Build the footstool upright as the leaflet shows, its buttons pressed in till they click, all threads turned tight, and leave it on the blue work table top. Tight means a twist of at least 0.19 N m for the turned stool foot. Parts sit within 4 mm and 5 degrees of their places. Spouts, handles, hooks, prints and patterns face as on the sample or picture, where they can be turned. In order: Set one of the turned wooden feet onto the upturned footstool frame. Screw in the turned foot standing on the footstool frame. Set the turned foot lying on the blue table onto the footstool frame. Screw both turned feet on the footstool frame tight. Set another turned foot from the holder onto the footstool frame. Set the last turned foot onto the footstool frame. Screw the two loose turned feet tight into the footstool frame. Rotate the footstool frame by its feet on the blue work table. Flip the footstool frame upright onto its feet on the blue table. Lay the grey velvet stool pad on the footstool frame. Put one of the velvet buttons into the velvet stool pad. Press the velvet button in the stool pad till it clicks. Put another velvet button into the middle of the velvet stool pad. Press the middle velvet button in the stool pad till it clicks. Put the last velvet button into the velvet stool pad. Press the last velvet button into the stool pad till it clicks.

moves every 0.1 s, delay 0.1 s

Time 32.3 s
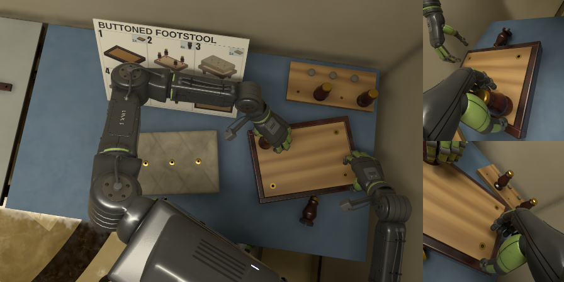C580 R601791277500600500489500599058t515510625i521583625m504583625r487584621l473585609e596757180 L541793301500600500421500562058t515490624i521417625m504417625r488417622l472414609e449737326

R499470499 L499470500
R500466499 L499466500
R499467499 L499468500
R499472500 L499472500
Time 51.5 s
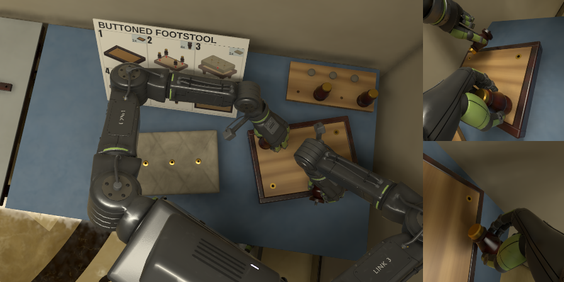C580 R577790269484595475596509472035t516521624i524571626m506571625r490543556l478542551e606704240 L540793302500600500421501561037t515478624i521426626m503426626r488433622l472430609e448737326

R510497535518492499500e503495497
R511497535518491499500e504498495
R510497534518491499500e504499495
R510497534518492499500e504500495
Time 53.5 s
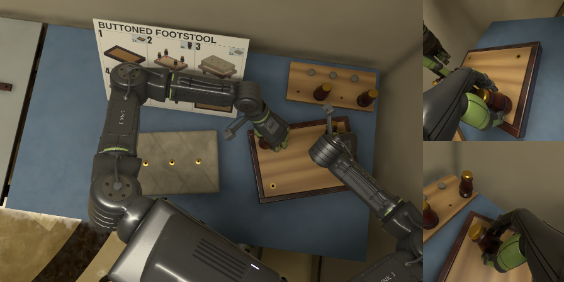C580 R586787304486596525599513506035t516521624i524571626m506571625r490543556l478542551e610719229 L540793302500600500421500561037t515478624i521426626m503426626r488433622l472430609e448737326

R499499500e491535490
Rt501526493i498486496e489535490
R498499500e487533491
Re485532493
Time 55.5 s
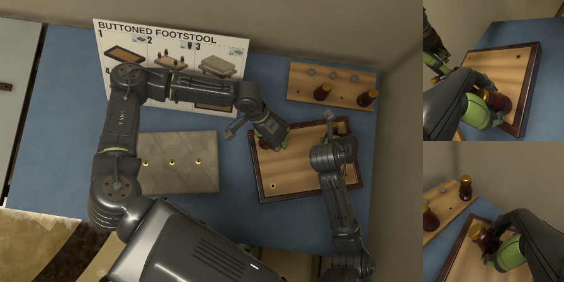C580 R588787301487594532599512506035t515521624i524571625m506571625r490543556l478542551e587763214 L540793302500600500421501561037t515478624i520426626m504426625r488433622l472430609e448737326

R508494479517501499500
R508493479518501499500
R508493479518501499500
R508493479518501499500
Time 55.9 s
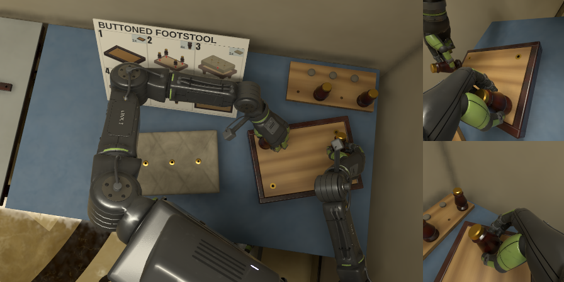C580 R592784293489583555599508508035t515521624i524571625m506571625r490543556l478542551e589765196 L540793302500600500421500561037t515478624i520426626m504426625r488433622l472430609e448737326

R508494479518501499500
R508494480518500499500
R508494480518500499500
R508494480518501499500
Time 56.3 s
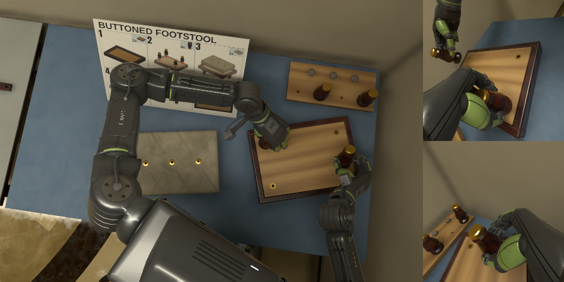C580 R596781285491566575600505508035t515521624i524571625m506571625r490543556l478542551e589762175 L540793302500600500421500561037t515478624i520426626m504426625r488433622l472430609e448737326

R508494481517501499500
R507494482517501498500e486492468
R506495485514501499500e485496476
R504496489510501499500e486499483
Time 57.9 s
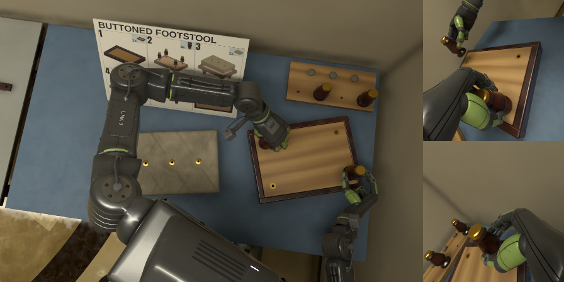C580 R602786275490540591599507507035t515521624i524571625m506571625r490543556l478542551e578759154 L540793302500600500421500561037t515478624i521426626m504427625r488433622l472430609e449737326

R499509500e499501502
R500506499e498501501
Re498501500
hold
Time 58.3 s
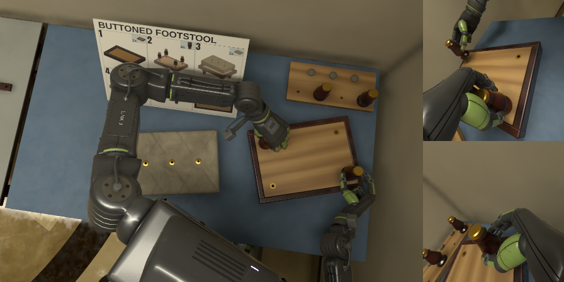C580 R602790275490539591599508507035t515521624i524571625m506571625r490543556l478542551e577760155 L540793302500600500421500561037t515478624i521426626m504427625r488433622l472430609e449736326

hold
R499501501
R499503501
R499502501
hold
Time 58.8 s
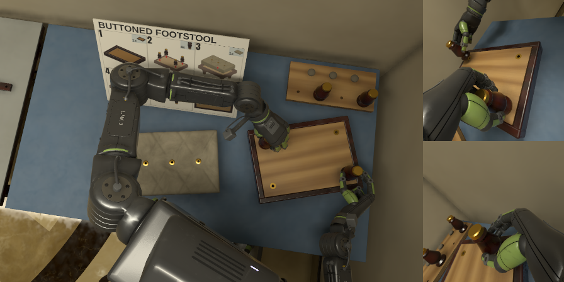C580 R602791276490540591599508507035t515521624i524571625m506571625r490543556l478542551e576761155 L540793302500600500421500561037t515478624i521426626m504427625r488433622l472430609e449737326

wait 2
R499499499
R499501499
R499502500
R499502500
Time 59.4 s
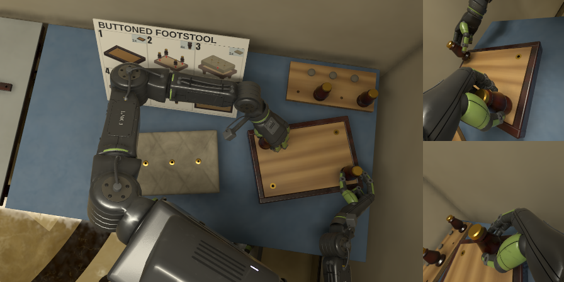C580 R602792276490540591599508507035t515521624i524571625m506571625r490543556l478542551e576761155 L540793302500600500421500561037t515478624i521426626m504427625r488433622l472430609e449737326

R500502500500500500500
R500502499
R499502499
R499499500 L499499500
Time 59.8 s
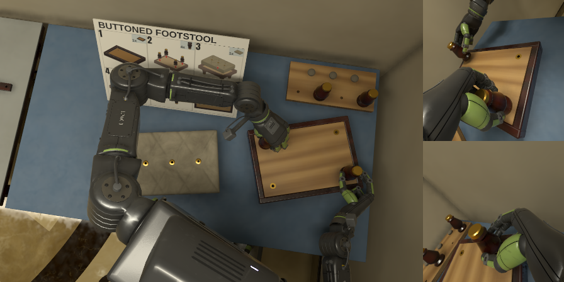C580 R602793276490539591599508507035t516521624i524571625m506571625r490543556l478542551e575762155 L540793302500600500421500561037t515478624i521426626m504427625r488433622l472430609e449737326

R499498500t501526493m501489496
hold
hold
hold
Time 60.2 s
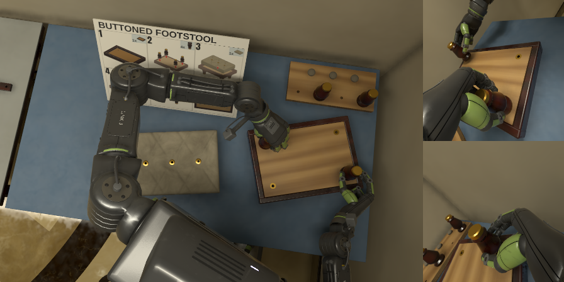C580 R602792276490540591599508507035t515521624i524571625m507571625r490543556l478542551e575762155 L540793302500600500421500561037t515478624i521426626m504427625r488433622l472430609e449737326

hold
hold
R499497499
R499496499
R498497498
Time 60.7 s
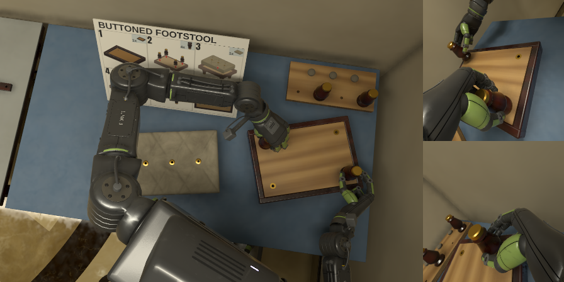C580 R602792276490540591599508507035t515521624i524571625m507571625r490543556l478542551e575762155 L540793302500600500421500561037t515478624i521426626m504427625r488433622l472430609e449737326

R498498497
hold
R499498499
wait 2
R499499500
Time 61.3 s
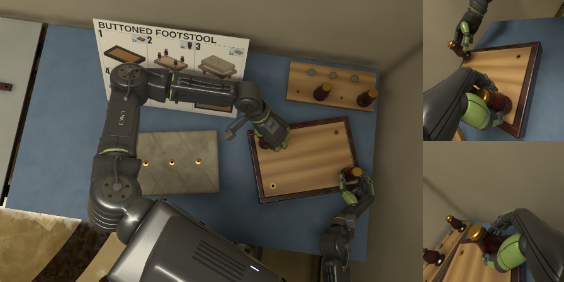C580 R602792275490540591599508507035t515521624i524571625m507571625r490543556l478542551e575761155 L540793302500600500421500561037t515478624i521426626m504427625r488433622l472430609e449736326

R499501500
R499502500
R499502499
R499502499
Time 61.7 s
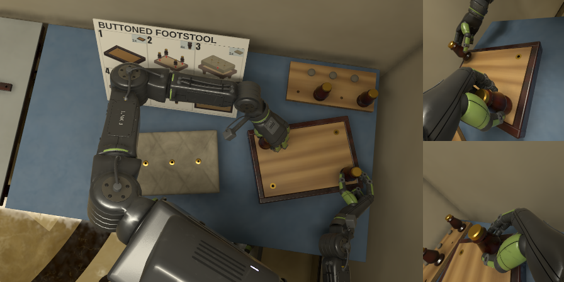C580 R602793275490540591599508507035t515521624i524571625m507571625r490543556l478542551e575762155 L540793302500600500421500561037t515478624i521426626m504427625r488433622l472430609e449736326

R499502500
R499502500
R499502500
R499502499
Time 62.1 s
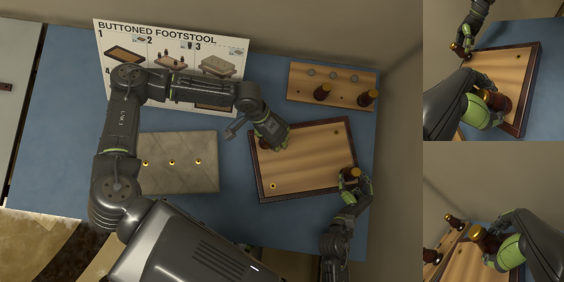C580 R602794275490540591599508507035t515521624i524571625m507571625r490543556l478542551e574762155 L540793302500600500421500561037t515478624i521426626m504427625r488433622l472430609e449736326

R500502499
R500503499t503526493
R499498499
hold
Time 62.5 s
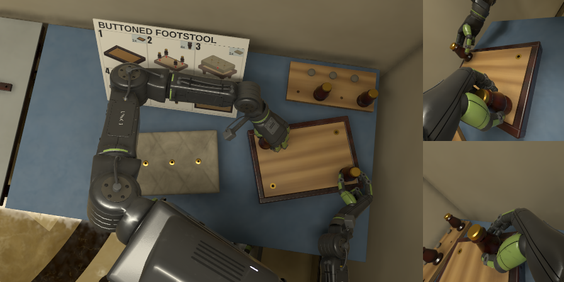C580 R602794275490539591599508508035t516520624i524571625m507571625r490543556l478542551e573763155 L540793302500600500421500561037t515478624i521426626m504426625r488433622l472430609e449737326

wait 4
R500499499t502514497i498493498m499494498 Lt502479495i499515497m501508498
Rt500501500i500499500m500499500
Rt500498500i500502500m500502500
Rt500496500i500504500m501504500
Rt500491500i500511500m500511500r500499502l500499501 Lt501483496i499513497m500508498
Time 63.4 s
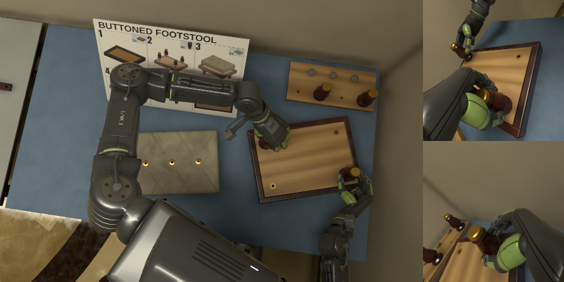C580 R602794275490540591599508507039t515518625i524572625m507571625r490543556l478542551e574763155 L540793302500600500421500561037t515478624i521426626m504426625r488433622l472430609e449736326

Rt500489499i500512500m500512500r501497503l501497503 Lt501486497i499511497m500507498
Rt500493500r500498506l500499504
Rt500498500r500499504l500499503
Ri499501500r500500503l500499506
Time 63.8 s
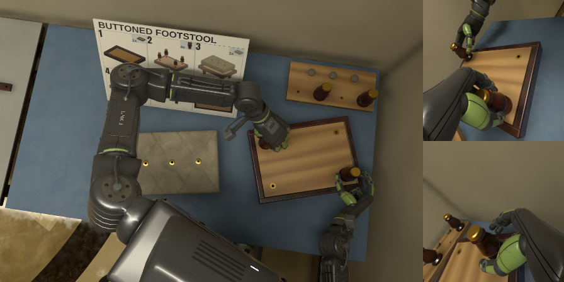C580 R602794275490540591599508507060t515508624i524584625m507583625r490540559l479540553e574763155 L540793302500600500421500561037t515479624i521426625m504426625r488433622l472430609e449737326

Rm499500500r500500502
Rr500500502
Rr500500502
Rr500500502
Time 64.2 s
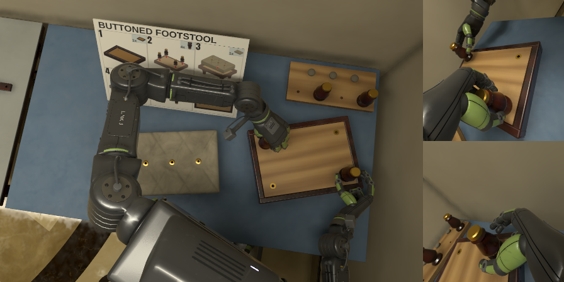C580 R602794275490540591599508507061t515509625i523585625m506584625r490540564l478539559e574763155 L540793302500600500421500561037t515479624i521426625m504426625r488433622l472430609e449736326

Rr500500502
Rr500500502
hold
R499494495
R500487487
R500475481 Lt501484497
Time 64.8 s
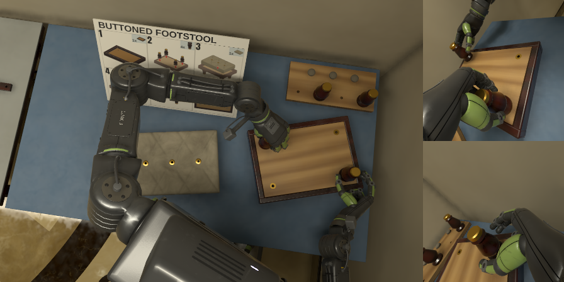C580 R602793273490540591599508507061t515509625i523585625m506584625r490540566l478539559e574762154 L540793302500600500421500561037t515479624i521426625m504426625r488433622l472430609e449736326

R501461482e521471480 Lt501482496i500513498
R499456492496499498500
R494460505491497495500
R490471513487496493500
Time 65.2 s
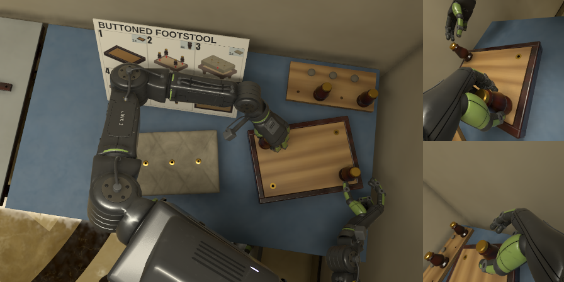C580 R603778268490544590600506508061t515509625i523585625m506584625r490540566l478539559e582751147 L540793302500600500421500561037t515479624i521426626m504426625r488433622l472430609e449737326

R489484516485495492500 Lt501486497i499511498
R489492516485495491500
R489494516485495491500e515508533
R489494517484495491500e513510537 Lt501483496i499512497
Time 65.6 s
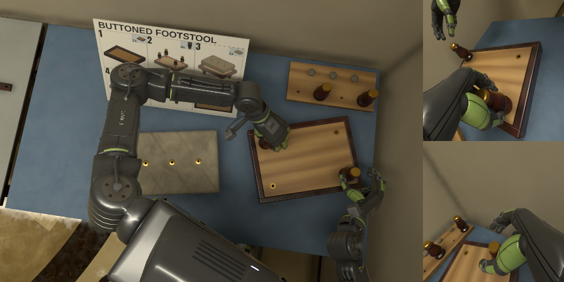C580 R598772275491563578599496514061t515509625i523585625m506584625r490540566l478539559e593749158 L541793302500600500421500561038t515479624i521426626m504426625r488433622l472430609e449737326

R489494518484495491500e509512540 Lt501485497i499511498
R489495517485495491500e506512541
R489495517485495491500e504511542
R490495515487496493500e502508538 Lt501484497
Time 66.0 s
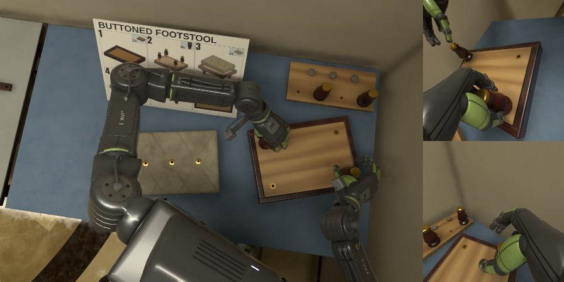C580 R594771282495579561596488523061t515509625i523585625m506584625r490540566l478539559e597754174 L541793302500600500421500561037t515479624i521426626m504426625r488433622l472430609e449737326

R492496512490497495500 Lt501486497
R495497506494498496500 Lt501483496i499512497
R497498502 Lt501481496i499514497m501508498
Lt501479495i499515497
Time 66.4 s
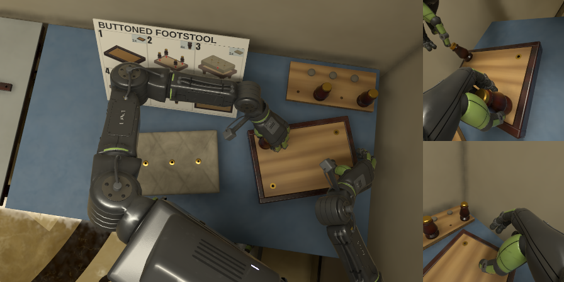C580 R591770286499587550594484529061t515509625i523585625m506584625r490540566l478539559e598756187 L540793302500600500421500561037t515479624i521426626m504426625r488433622l472430609e449736326

hold
Lt501482496i500513497
Re494506501 Lt501486497i500511498m500507498
R499498500e482518501
R498498500e471526501 Lt501483496i499512497
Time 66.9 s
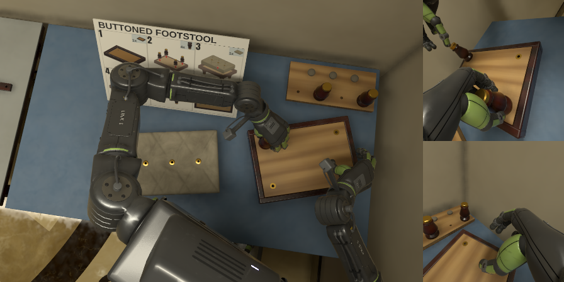C580 R591770286499587550594484529061t515509625i523585625m506584625r490540566l478539559e597757187 L541793302500600500421500561037t515479624i521426626m504426625r488433622l472430609e448736326

R498498500e466527502 Lt501481496i499513497m501508498
Re463526504 Lt501486497i499511498m501507498
R499499501e462524506 Lt501483496i499512497
Re460522508 Lt501481495i499513497
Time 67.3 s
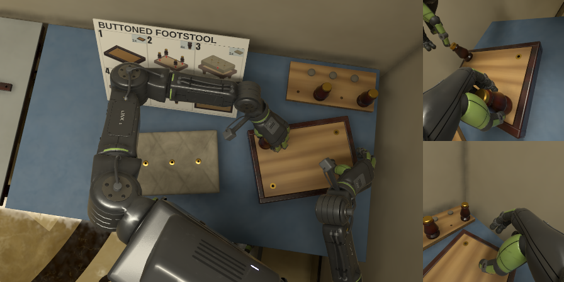C580 R591770286499587550594485529061t515509625i523585625m506584625r490540566l478539559e583768188 L540793302500600500421500561037t515478624i521426626m504426625r488433622l472430609e448736326

R499498500e457520510 Lt501479495i499515497m500508498
R498498500e456517512
Re467511510
hold
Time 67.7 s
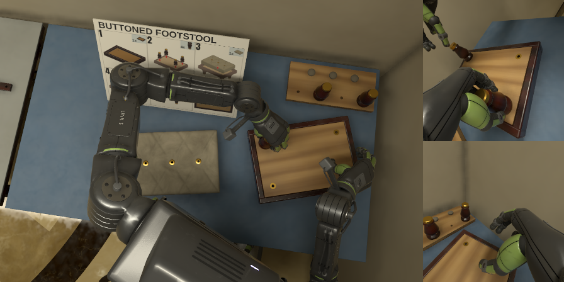C580 R591770286499587549594485529061t515509625i523585625m506584625r490540566l478539559e565777192 L540793302500600500421500561037t515478624i521426626m504426625r488433622l472430609e448736326

hold
hold
hold
Rt500499500i500502500m500501500
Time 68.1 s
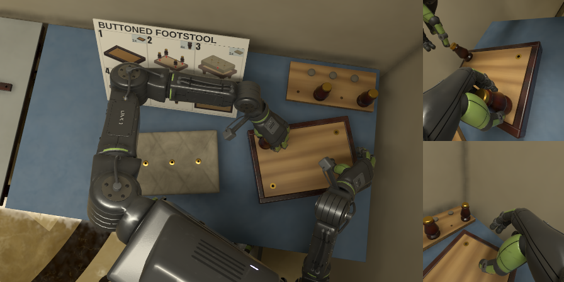C580 R591770286499587549595485529061t515509625i523585625m506584625r490540566l478539559e562778193 L540793302500600500421500561037t515478624i521426626m504426626r488433622l472430609e448736326

Rt500493501i499508501m500505501r500499509l501499503
Rt500486500i498513501m499513501r498507535l501499520
R500499499t500482498i498517499m498518500r495538554l498518544
Rt500486498i498511499m498516500r496562545l493554543
Ri499507498m499510499r497553522l491563523
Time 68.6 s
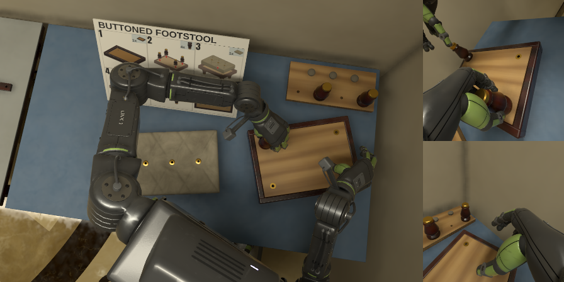C580 R591770286499587549595485529086t515496625i522598626m505596626r489546601l480538581e562778193 L540793302500600500421501561037t515478624i521426626m504426626r488433622l472430609e448736326

Rr502534502l495544502
Rt500499500r502514498l500518495
R499499499500499500500t500506501i500499500m500497500r502501498l501496501
R500499499499496499500t500511501i500490500m500488500r501491499l501490504
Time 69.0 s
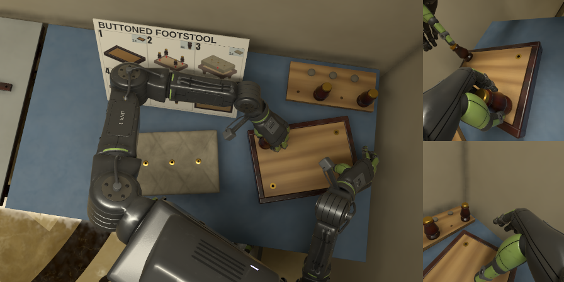C580 R591770286499587549595485529096t515488623i521602625m504606625r487604623l472599605e562778193 L540793302500600500421501561037t515478624i521426626m504426626r488433622l472430609e448736326

R501500498498493498500t500513501m500488500r500490499l500494503
R503501497496488497500t500511501m500488500r500489500l500492502
R504502495495485496500i500493499m500488500r500488500
R505502495494483495500t500503499i500496500m500490500r500495500
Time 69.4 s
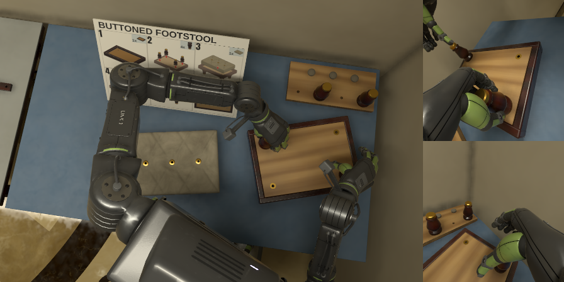C580 R592770285496589546591483539077t515500626i521592626m504594625r488594621l472591609e566777190 L540793302500600500421501561037t515478624i521426626m504426626r488433622l472430609e448736326

R504502495494482496500t500502498i500496500m500495500r500495500
R504501496494482496500t500506499i500496500m500497500r500497500 Lt501481496i499514497
R504502496494483495500t500503500i500496500m500498500 Lt501487497i499511498m501507498
R504502495494483495500t500501500i500498500m500499500
